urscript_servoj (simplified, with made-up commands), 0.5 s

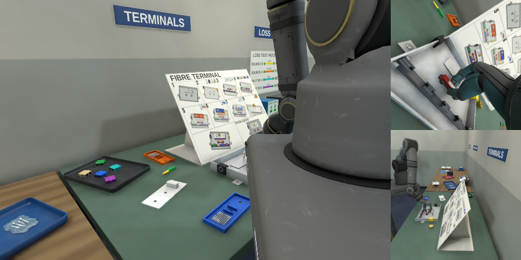R joints 72 45 -16 135 -40 -46 -5, 132 -343 18, -10 -20 -97, 79 -62 4, 6, tips 12 28 104, 19 46 105, 8 46 105. Torso joints 579. Base. Camera 195 273 292, 18 -95 -27, -98 -17 -5
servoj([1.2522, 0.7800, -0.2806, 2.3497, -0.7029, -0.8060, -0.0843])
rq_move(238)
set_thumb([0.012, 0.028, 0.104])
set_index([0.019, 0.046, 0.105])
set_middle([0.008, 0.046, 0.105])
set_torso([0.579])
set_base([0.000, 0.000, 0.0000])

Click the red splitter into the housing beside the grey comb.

servoj([1.2524, 0.8091, -0.2774, 2.3371, -0.6908, -0.8182, -0.0940])
rq_move(255)
set_thumb([0.015, 0.055, 0.092])
set_index([0.017, 0.035, 0.099])
set_middle([0.004, 0.034, 0.099])
